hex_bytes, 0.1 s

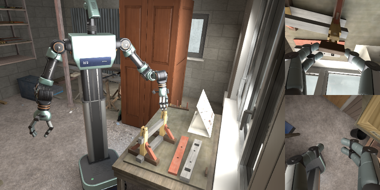R -562 637 867, -17 95 -25, -97 -21 -13, 38, tips 0 -28 145, 12 27 147, -12 27 146. L 185 618 1212, 19 97 -16, 43 6 90, 50, tips 0 34 145, 12 -36 147, -12 -29 146. Base. Camera 915, 1 40 92, 100 -3 0

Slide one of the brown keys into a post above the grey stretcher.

800800800800800800B0A80080080080080080080080080081280A824800800800B8F800800800800800800800800800800800800
